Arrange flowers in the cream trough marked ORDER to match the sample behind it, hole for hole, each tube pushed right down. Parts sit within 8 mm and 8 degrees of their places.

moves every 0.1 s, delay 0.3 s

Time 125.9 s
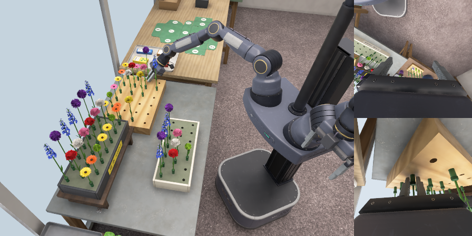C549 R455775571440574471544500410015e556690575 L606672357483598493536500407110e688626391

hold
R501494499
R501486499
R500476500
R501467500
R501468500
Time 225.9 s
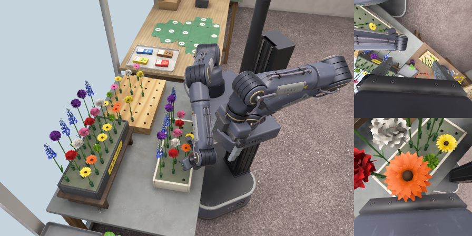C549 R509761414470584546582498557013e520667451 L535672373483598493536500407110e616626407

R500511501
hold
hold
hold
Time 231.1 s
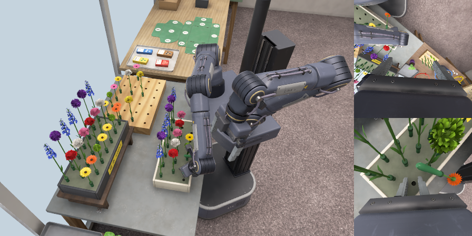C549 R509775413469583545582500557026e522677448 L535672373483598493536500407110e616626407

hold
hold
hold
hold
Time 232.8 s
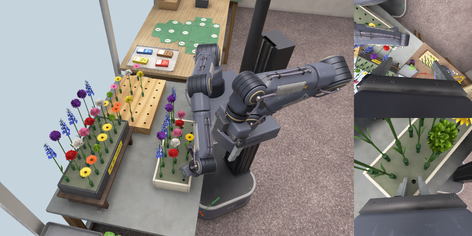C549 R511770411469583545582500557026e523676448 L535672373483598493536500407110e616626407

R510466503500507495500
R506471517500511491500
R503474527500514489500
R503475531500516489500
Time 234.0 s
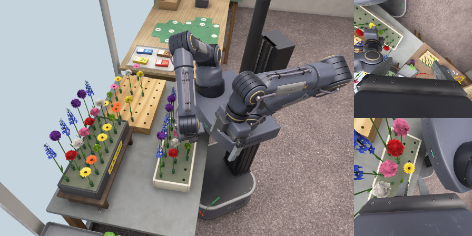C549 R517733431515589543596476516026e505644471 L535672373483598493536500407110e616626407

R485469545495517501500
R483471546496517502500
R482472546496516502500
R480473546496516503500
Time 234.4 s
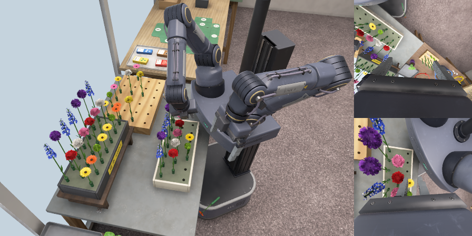C549 R513720449527591531596474494026e501628495 L535672373483598493536500407110e616626407

R478474546496517504500
R479476545496516504500
R478476545496516505500
R478477546496516506500
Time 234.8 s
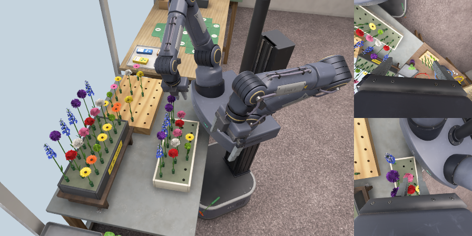C549 R505709467529594518593477473026e505619521 L535672373483598493536500407110e616626407

R477477547496517506500
R477478546496516506500
R477478546497516507500
R477478546497517508500
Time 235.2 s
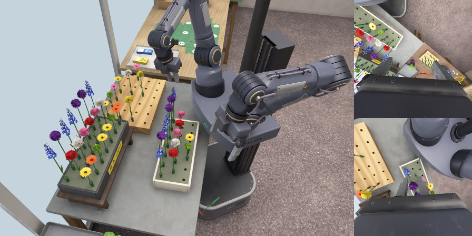C549 R496699486525597506586481453026e518615543 L535672373483598493536500407110e616626407

R477478547498517509500
R477478547498517509500
R477479547498516509500
R477479547498516510500
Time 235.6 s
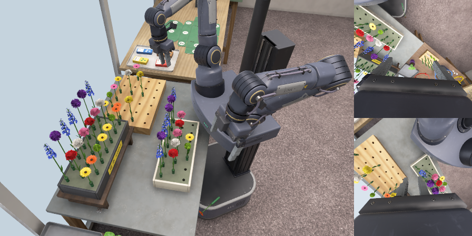C549 R487690505515599495574486434026e533617558 L535672373483598493536500407110e616626407

R478479547499517510500
R478479547499516510500
R479481544500515510500
R481483540501514509500
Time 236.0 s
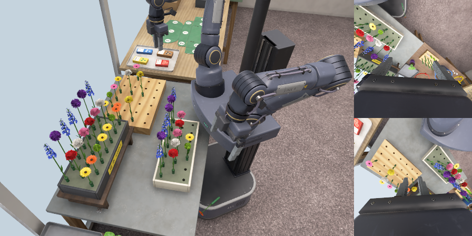C549 R477681524500600490558492419026e546620565 L535672373483598493536500407110e616626407

R486487530501511507500
R492491520501506504500
R496496510500503502500
hold
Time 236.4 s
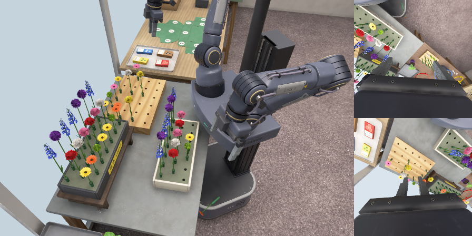C549 R469674542485599492540498408026e553621566 L535672373483598493536500407110e616626407

hold
hold
hold
hold
R501500498
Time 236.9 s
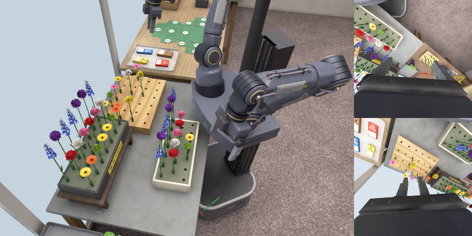C549 R468672545482598493536499407026e554621566 L535672373483598493536500407110e616626407

hold
hold
R500500500
hold
hold
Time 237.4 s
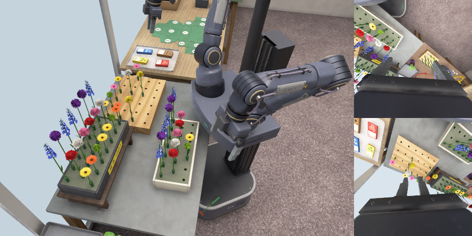C549 R468673545482598493536500407026e554621566 L535672373483598493536500407110e616626407

hold
B499500500
B497500500
B496500500
B495501500
B495501500
B494501500
B493501500
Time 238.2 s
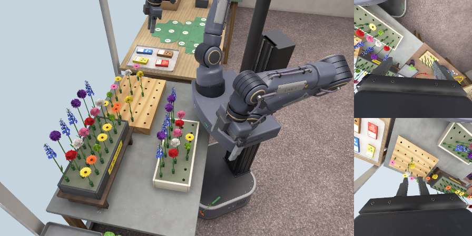C549 R469673545482598493536500407026e555621566 L536672373483598493536500407110e617626408

B491501500
B490501500
B490501500
B489501500
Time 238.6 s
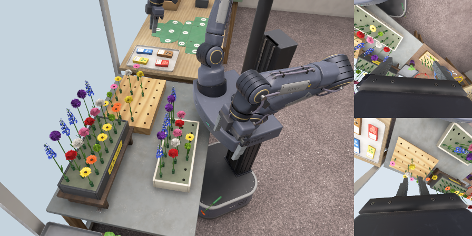C549 R471673545482598493536500407026e557621567 L538672374483598493536500407110e620626408

B488501500
B488501500
B487502500
B486502500
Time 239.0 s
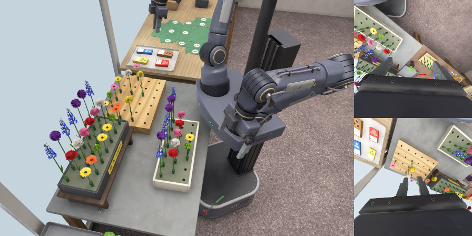C549 R475673547482598493536500407026e561621568 L542672375483598493536500407110e624626409

B485502501
B485501501
B484502500
B484502500
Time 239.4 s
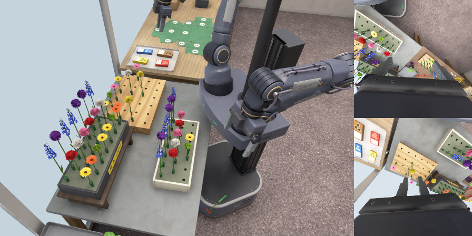C549 R480673548482598493536499407026e567621569 L547672376483598493536500407110e629626411

B483502500
B483502500
B483502500
B482502500
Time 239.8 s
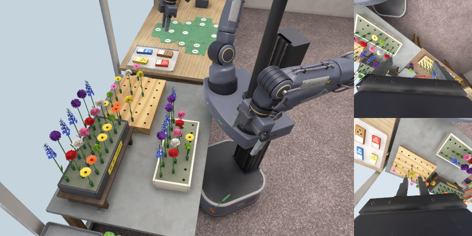C549 R486673550482598493536499407026e573621571 L554672378483598493537500407110e635626412

B482502500
B482502500
B482502500
B482502500
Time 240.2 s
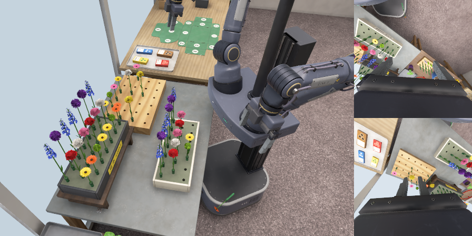C549 R493673551482598493537500407026e580621573 L561672380483598493537500407110e642626414

B481502500
B482502501
B482502501
B483502500
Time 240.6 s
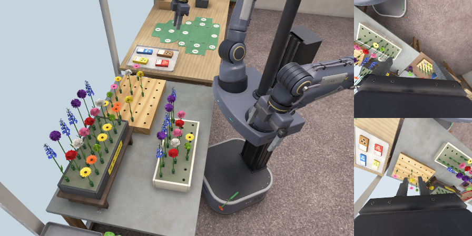C549 R501673553482598493537500407026e587621575 L568672382483598493537500407110e650626416

B482502500
B483502500
B483502500
B484502500
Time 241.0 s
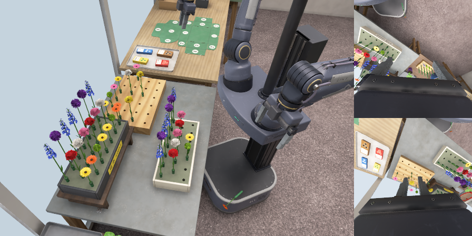C549 R508673555482598493537500407026e594621577 L576672384483598493537500407110e657626418

B484502500
B484501500
B485501500
B486501500
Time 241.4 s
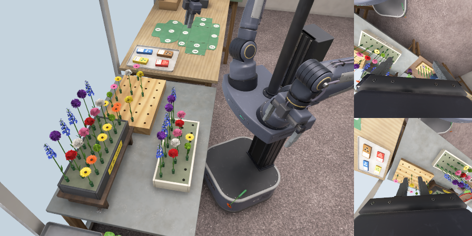C549 R515672557482598492537500407026e601621578 L583672386483598493537500407110e664626420

B486502500
B487502500
B488502501
B489501501
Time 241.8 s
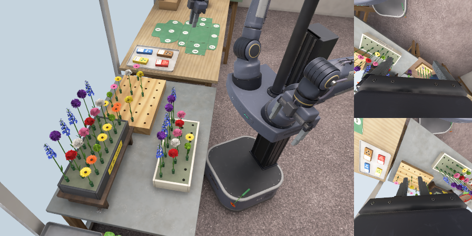C549 R521673559482598492537499407026e607621580 L588672387483598493537500407110e670626422

B490501500
B491501500
B491501500
B492501500
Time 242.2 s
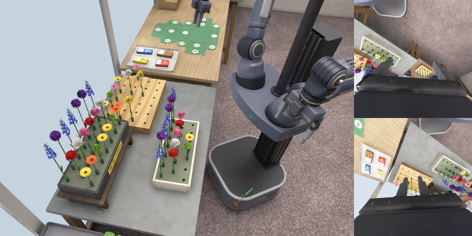C549 R526672560482598492537500407026e612621581 L594672388483598493537500407110e675626423

B493501500
B494501500
B495500500
B496500500
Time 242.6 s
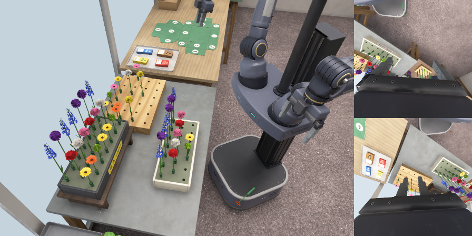C549 R529673561482598492537500407026e615621582 L597672390483598493537500407110e678626424

B497500500
hold
hold
hold
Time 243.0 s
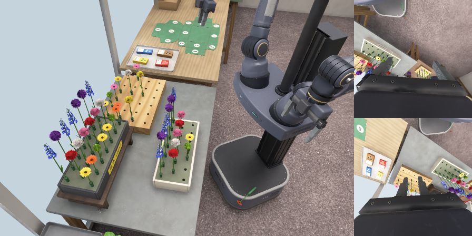C549 R531672561482598492537500407026e617621583 L599672390483598493537500407110e680626425

hold
R500502500 L500502500
R500505500e500506500 L500505500e500506500
R500510500e500511500 L501510500e500511500
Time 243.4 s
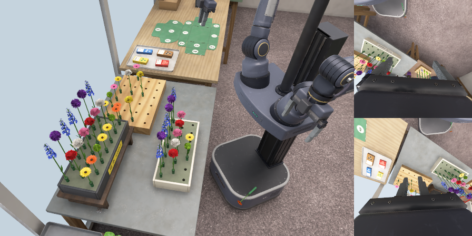C549 R531673561482598492537500407026e618621583 L600672390483598493537500407110e681626425

R501515500e500517500 L501514501e500517500
R501518500e500520500 L500518501e500520500
R500523501e500523500 L500523500e500523500
R500525501e500523500 L500526500e500523500
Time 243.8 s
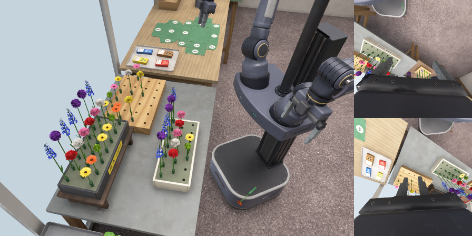C549 R531675561482598492537500407026e618623583 L600674390483598493537500407110e681629425

R500528500e500522500 L501528500e501522500
R501525500e501522500 L501525500e501522500
R500521500e500521500 L500521500e500521500
R501521501e500522500 L500521500e500522500
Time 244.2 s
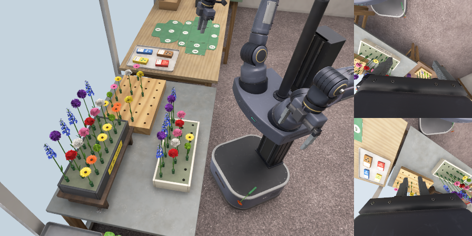C549 R531684562482598492537499407026e618632583 L599683390483598493537500407110e681637425

R500522500e500522500 L500522500e500522500
R500521500e500522500 L500521500e500522500
R500522500e500522500 L500521501e500522500
R501521501e500522500 L500521501e500522500
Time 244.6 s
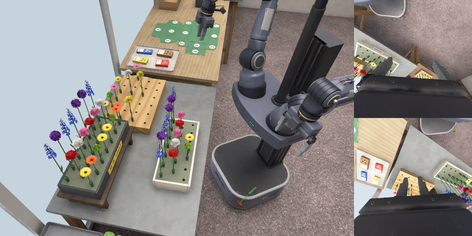C549 R531694561482598492537500407026e618641583 L600693390483598493537500407110e681646425

R501520501e500522500 L501521500e500522500
R500521500e500521500 L501521500e500521500
R500521500e500521500 L500521500e500521500
R500521500e500522500 L500521500e500522500
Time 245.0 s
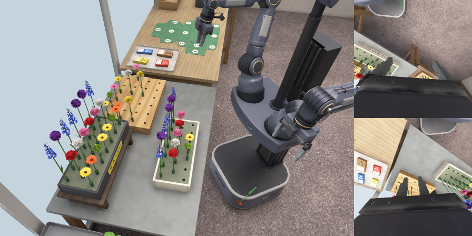C549 R531703562482598492537499407026e618650583 L600702390483598493537500407110e681655425

R500520500e500522500 L500520500e500522500
R500523500e500522500 L500522500e500522500
R500522500e500522500 L500521500e500522500
R501521500e500522500 L500521501e500522500
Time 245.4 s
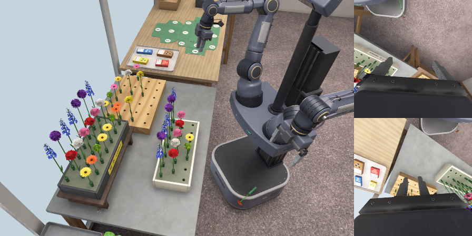C549 R531712562482598492537500407026e618659583 L600711390483598493537500407110e681664425

R501520500e500522500 L501521501e500522500
R500523501e500522500 L501523500e500522500
R500522501e500522500 L500522500e500522500
R500522500e500522500 L500521500e500522500
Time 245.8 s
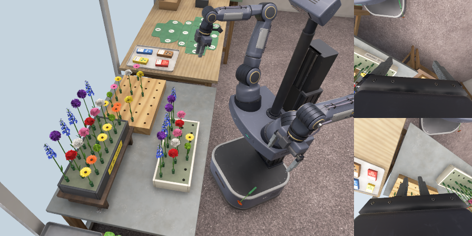C549 R531721561482598492537500407026e618668583 L599720390483598493537500407110e681673425

R500521500e500522500 L500521500e500521500
R500521500e500522500 L501521500e500522500
R501521500e500522500 L500522500e500522500
R501520500e500522500 L500520500e500522500
